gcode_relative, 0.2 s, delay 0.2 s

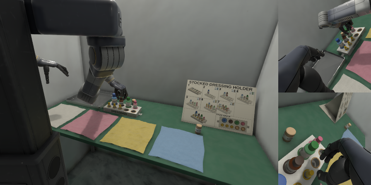R 534 -207 120, -4 -6 -100, -12 -99 6, 24, tips 15 27 124, 23 66 125, 6 66 125, -10 40 66, -21 39 59. L 433 174 288, 16 -21 -97, -60 76 -26, 96, tips 15 12 123, 21 -106 124, 4 -106 125, -13 -107 122, -28 -104 102. Base. Camera -436 -315 541, 93 -2 -36, -1 -100 3

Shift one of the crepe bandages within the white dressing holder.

T1 G91 G1 X22.8 Y-19.0 Z4.0 A0.4 B0.0 C7.6 S47.7
